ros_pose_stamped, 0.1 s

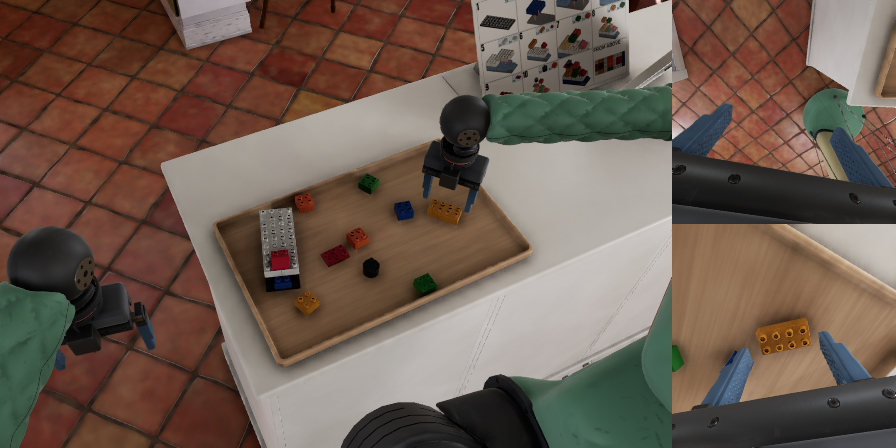R 666 -66 59, 0 0 -100, -63 -78 0, 75. L 406 559 230, 0 0 -100, 0 -100 0, 110. Base. Camera -48 360 1033, 58 -16 -80, -26 -97 1
right_pose: {position: {x: 0.6659, y: -0.0664, z: 0.0585}, orientation: {x: 0.943, y: -0.334, z: -0.001, w: 0.001}}
right_gripper: {position: 0.0751}
left_pose: {position: {x: 0.4055, y: 0.5594, z: 0.2303}, orientation: {x: 1.000, y: 0.000, z: -0.001, w: 0.001}}
left_gripper: {position: 0.1100}
base: {forward: 0.0000, left: 0.0000, turn_left: 0.000}

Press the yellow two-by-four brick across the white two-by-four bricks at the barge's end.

right_pose: {position: {x: 0.6657, y: -0.0661, z: 0.0476}, orientation: {x: 0.943, y: -0.334, z: -0.001, w: 0.001}}
left_pose: {position: {x: 0.4056, y: 0.5592, z: 0.2304}, orientation: {x: 1.000, y: 0.000, z: -0.002, w: 0.001}}
